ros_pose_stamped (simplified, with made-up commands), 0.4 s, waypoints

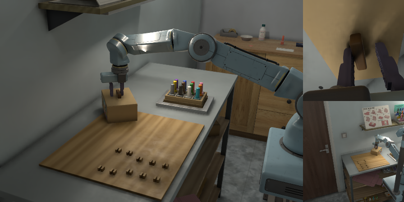R 773 -7 99, 0 0 -100, 80 60 0, 30. Base. Camera 186 1133 634, 34 -85 -41, -93 -37 2
pose: {position: {x: 0.7734, y: -0.0071, z: 0.0994}, orientation: {x: 0.447, y: 0.895, z: 0.001, w: 0.001}}
gripper: {position: 0.0298}
base: {forward: 0.0000, left: 0.0000, turn_left: 0.000}

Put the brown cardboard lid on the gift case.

pose: {position: {x: 0.7736, y: -0.0069, z: 0.0990}, orientation: {x: 0.451, y: 0.893, z: 0.001, w: 0.001}}
gripper: {position: 0.0000}
base: {forward: 0.0000, left: 0.0001, turn_left: 0.000}
